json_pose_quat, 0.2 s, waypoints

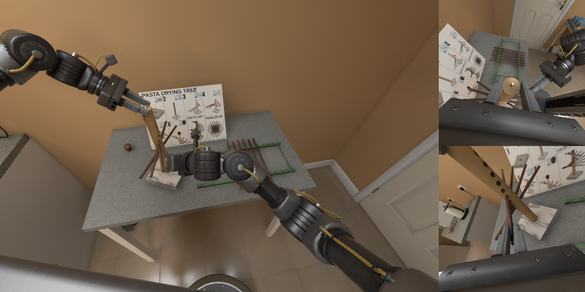R 485 234 252, 42 73 -53, 58 -67 -46, 9. L 577 321 393, 19 -74 -65, -97 -25 0, 35. Base. Head 8 48. Camera 129 12 746, 66 9 -74, 14 -99 0
{"right": {"position": [0.485, 0.234, 0.252], "rotation": [0.352, -0.851, -0.206, -0.331], "gripper": 0.009}, "left": {"position": [0.577, 0.321, 0.393], "rotation": [0.258, 0.718, -0.555, 0.332], "gripper": 0.035}, "base": [0.000, 0.000, 0.000], "head": [0.138, 0.840]}

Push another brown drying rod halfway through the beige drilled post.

{"right": {"position": [0.487, 0.232, 0.251], "rotation": [0.349, -0.852, -0.211, -0.329], "gripper": 0.000}, "left": {"position": [0.578, 0.321, 0.394], "rotation": [0.254, 0.725, -0.545, 0.336], "gripper": 0.000}}
